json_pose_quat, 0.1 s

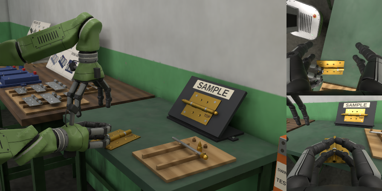R 411 -73 39, 94 30 -18, 31 -95 1, 0, tips 18 -5 146, 18 8 146, -18 9 145, -18 -9 146. L 431 70 72, 0 0 -100, 96 28 0, 104, tips 18 60 147, 18 -60 147, -18 -60 147, -18 60 147. Base. Camera 25 -913 415, 50 82 -28, 85 -53 0
{"right": {"position": [0.411, -0.073, 0.039], "rotation": [0.097, -0.758, -0.123, -0.634], "gripper": 0.000, "thumb": [0.018, -0.005, 0.146], "index": [0.018, 0.008, 0.146], "middle": [-0.018, 0.009, 0.145], "ring": [-0.018, -0.009, 0.146]}, "left": {"position": [0.431, 0.070, 0.072], "rotation": [0.001, -0.600, -0.800, -0.001], "gripper": 0.104, "thumb": [0.018, 0.060, 0.147], "index": [0.018, -0.060, 0.147], "middle": [-0.018, -0.060, 0.147], "ring": [-0.018, 0.060, 0.147]}, "base": [0.000, 0.000, 0.000]}

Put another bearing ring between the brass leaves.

{"right": {"position": [0.410, -0.073, 0.037], "thumb": [0.018, -0.003, 0.144], "index": [0.018, 0.004, 0.144], "middle": [-0.018, 0.007, 0.144], "ring": [-0.018, -0.007, 0.145]}, "left": {"gripper": 0.105}}
